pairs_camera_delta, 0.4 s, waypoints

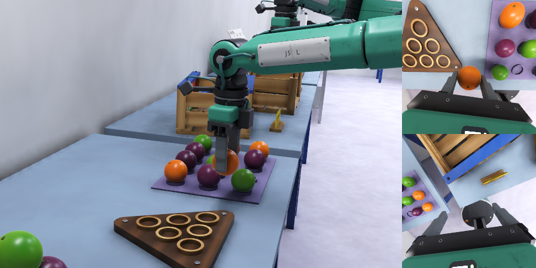R 251 -241 1475, -4 96 27, 49 -21 84, 110. L 52 56 953, -4 96 27, 42 -23 88, 53. Camera 415, 4 -96 -27

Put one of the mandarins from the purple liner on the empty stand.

R: position x=+0 y=+0 z=+0 rotation rx=+0.0 ry=+0.0 rz=+0.1 | L: position x=-45 y=+34 z=-111 rotation rx=+0.0 ry=-7.8 rz=-2.0 grip=-3
